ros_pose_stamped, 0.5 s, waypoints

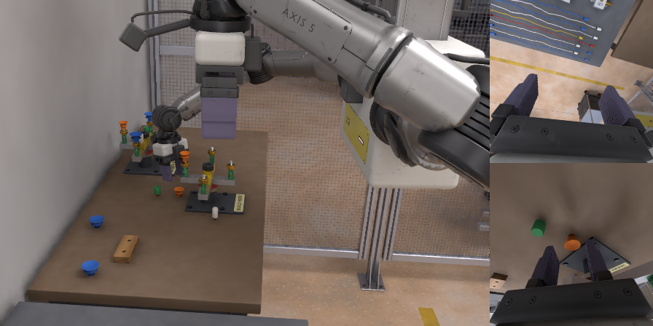R 514 -391 918, -13 12 -98, -71 -70 0, 43. L 380 440 1387, 0 0 -100, 0 -100 0, 94. Base. Camera 379 1058 1592, -5 -92 -40, -100 4 4
right_pose: {position: {x: 0.5136, y: -0.3906, z: 0.9177}, orientation: {x: -0.919, y: 0.384, z: 0.083, w: 0.033}}
right_gripper: {position: 0.0430}
left_pose: {position: {x: 0.3802, y: 0.4398, z: 1.3869}, orientation: {x: -1.000, y: 0.000, z: 0.000, w: 0.000}}
left_gripper: {position: 0.0940}
base: {forward: 0.0000, left: 0.0000, turn_left: 0.000}

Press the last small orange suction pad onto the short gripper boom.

right_pose: {position: {x: 0.5119, y: -0.3889, z: 0.9035}, orientation: {x: -0.919, y: 0.383, z: 0.081, w: 0.033}}
left_pose: {position: {x: 0.3802, y: 0.4397, z: 1.3868}, orientation: {x: -1.000, y: 0.000, z: 0.000, w: 0.000}}
